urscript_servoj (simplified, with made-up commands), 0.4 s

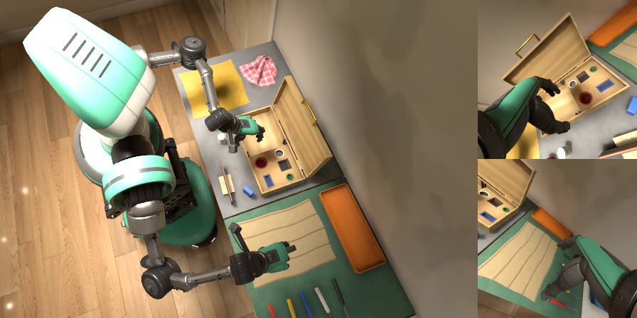R joints -12 46 59 122 68 -98 -7, 336 -502 245, 0 0 -100, 100 0 0, 96, tips 15 -12 123, 23 106 124, 6 106 125, -10 40 66, -21 39 60. L joints 82 11 -81 111 41 -102 88, 419 -93 189, 0 0 -100, -100 3 0, 66, tips 15 -6 124, 24 -86 126, 6 -88 125, -10 -40 66, -21 -39 60. Torso joints 257. Base. Camera 210 -546 1230, 13 35 -93, 94 -34 0
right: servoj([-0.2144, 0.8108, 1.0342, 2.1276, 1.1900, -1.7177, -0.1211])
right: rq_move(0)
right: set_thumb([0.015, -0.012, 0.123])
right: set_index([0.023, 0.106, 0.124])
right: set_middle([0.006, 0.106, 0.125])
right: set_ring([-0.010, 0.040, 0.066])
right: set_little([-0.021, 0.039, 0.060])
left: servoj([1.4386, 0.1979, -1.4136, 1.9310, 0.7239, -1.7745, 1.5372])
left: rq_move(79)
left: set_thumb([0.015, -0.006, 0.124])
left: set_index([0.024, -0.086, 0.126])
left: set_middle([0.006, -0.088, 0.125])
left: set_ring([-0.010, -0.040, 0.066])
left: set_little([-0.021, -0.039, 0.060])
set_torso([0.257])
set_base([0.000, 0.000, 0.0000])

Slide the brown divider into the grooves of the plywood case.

left: servoj([1.3643, 0.0127, -1.5556, 1.9319, 0.6312, -1.8207, 1.7173])
left: rq_move(172)
left: set_thumb([0.015, -0.024, 0.124])
left: set_index([0.024, -0.067, 0.126])
left: set_middle([0.006, -0.069, 0.125])
